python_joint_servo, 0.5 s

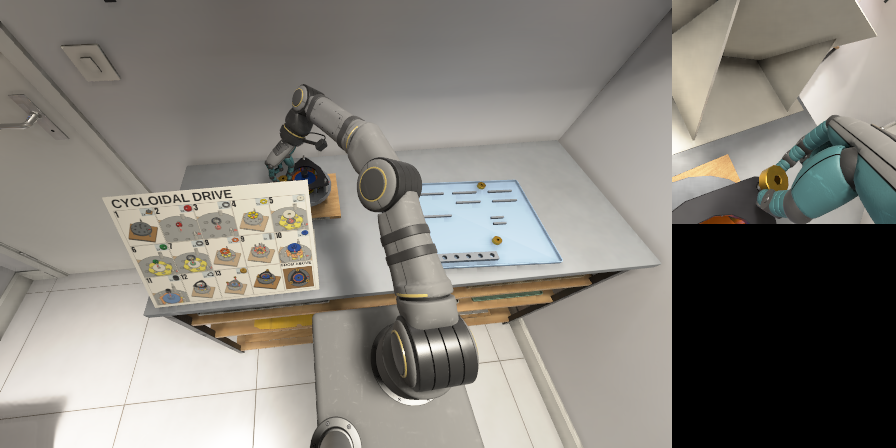R joints -2 63 38 43 3 81 -91, 537 246 140, -1 -1 -100, -38 92 -1, 11, tips 13 23 104, 13 55 105, 6 37 53. Torso joints 530. Base. Head -6 57. Camera 10 152 689, 55 -6 -83, -10 -99 0
arm.servo_j([-0.035, 1.102, 0.662, 0.745, 0.060, 1.416, -1.588])
arm.gripper.move(0.011)
arm.move_thumb(0.013, 0.023, 0.104)
arm.move_index(0.013, 0.055, 0.105)
arm.move_middle(0.006, 0.037, 0.053)
torso.move(0.530)
base.move(0.000, 0.000, 0.000)
head.move(-0.103, 0.987)

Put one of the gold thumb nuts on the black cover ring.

arm.servo_j([-0.030, 1.109, 0.659, 0.766, 0.059, 1.393, -1.599])
arm.gripper.move(0.000)
arm.move_thumb(0.014, 0.038, 0.100)
arm.move_index(0.015, 0.041, 0.100)
